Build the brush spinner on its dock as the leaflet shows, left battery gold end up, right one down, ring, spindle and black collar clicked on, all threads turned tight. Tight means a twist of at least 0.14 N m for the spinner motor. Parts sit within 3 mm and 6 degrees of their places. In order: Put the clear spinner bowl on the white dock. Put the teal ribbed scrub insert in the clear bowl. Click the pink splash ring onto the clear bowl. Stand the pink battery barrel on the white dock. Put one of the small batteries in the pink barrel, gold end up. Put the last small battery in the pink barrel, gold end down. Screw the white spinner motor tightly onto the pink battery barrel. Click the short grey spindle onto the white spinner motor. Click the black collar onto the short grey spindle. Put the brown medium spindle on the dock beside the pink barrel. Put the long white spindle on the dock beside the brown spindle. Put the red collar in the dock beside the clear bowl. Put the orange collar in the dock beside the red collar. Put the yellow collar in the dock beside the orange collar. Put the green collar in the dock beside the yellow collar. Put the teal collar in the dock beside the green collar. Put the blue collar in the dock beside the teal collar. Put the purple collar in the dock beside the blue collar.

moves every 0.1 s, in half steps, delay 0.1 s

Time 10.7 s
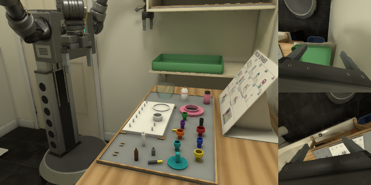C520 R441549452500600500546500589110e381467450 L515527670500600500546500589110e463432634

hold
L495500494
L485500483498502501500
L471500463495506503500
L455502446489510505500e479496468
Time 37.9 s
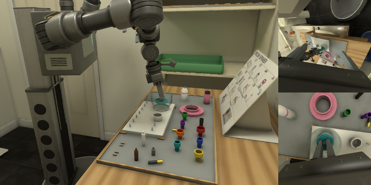C520 R525593478526597501505500400013e506497425 L488529551493580441553553566110e457431561

R500524500e504516504
R500512500
hold
hold
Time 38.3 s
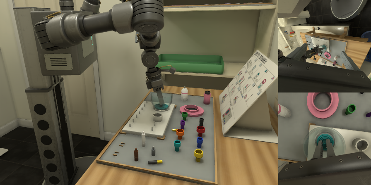C520 R525597479526596501505500400013e507499426 L488529551493580441553553566110e457431561

hold
R500500500500500500510
R500500500500500500509
hold
hold
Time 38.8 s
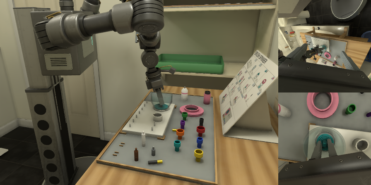C520 R525597479526597501505500400023e507499426 L488529551493580441553553566110e457431561

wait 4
R500500500
hold
hold
R500488500
R500472500
R506446499
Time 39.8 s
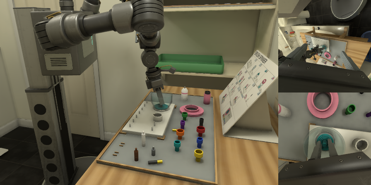C520 R525595479526597501505500400022e506497425 L488529551493580441553553566110e457431561

R517430498
R543428496
R571440494
R600470490
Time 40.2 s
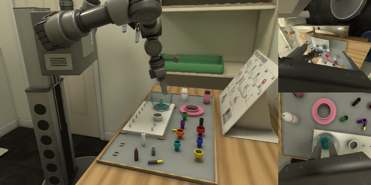C520 R532582478526596501505500400022e504489424 L487529551493580441553553566110e457431561

R616502487500500500540e510514515
R614536488500500500540e519536524
R602556489500500500540e522546531
R576564491500500500540
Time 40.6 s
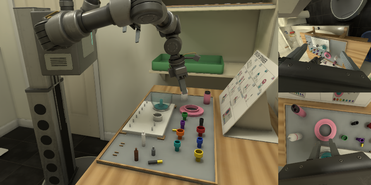C520 R554587476525597501505500400043e506494428 L488529551493580441553553566110e457431561

R551558495499500498540
R526550498501500497531
R509540500
R500526500
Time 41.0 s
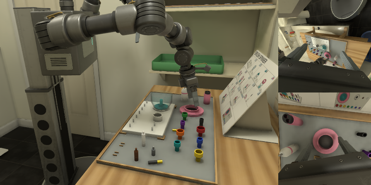C520 R561596475526597502505500400088e509502431 L488529551493580441553553566110e457431561

R497516499
R500508500
hold
hold
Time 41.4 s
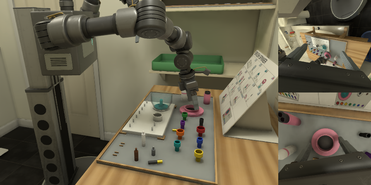C520 R561599475526597502505500400088e509504431 L488529551493580441553553566110e457431561

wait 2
R500510500
R500522500
R500528500
R500522500
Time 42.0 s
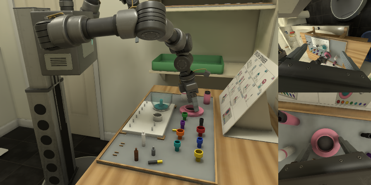C520 R561602475526597502505500400088e509506431 L488529551493580441553553566110e457431561

R500512500
hold
hold
R500500500500500500471
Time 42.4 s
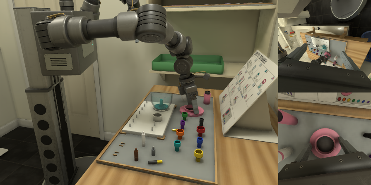C520 R561604475526597502505500400088e510507431 L488529551493580441553553566110e457431561

hold
hold
hold
hold
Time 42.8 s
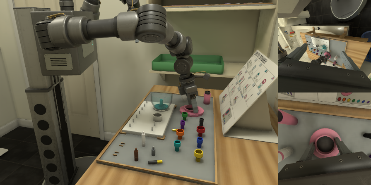C520 R561604475526597502505500400067e510507431 L488529551493580441553553566110e457431561

hold
hold
R500500500500500500490
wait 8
R500486500
R500470500
R498440501
R492414502
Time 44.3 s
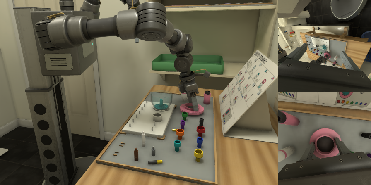C520 R561598475526597502505500400067e509504431 L488529551493580441553553566110e457431561

R475394504e483424488
R456388506e475416481
R428396507e470418475
R402416511
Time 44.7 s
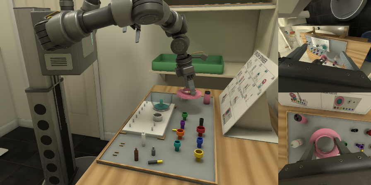C520 R553578476527596502505500400067e505489427 L488529551493580441553554566110e458431561

R386444512
R383474512
R400502510
R424522509
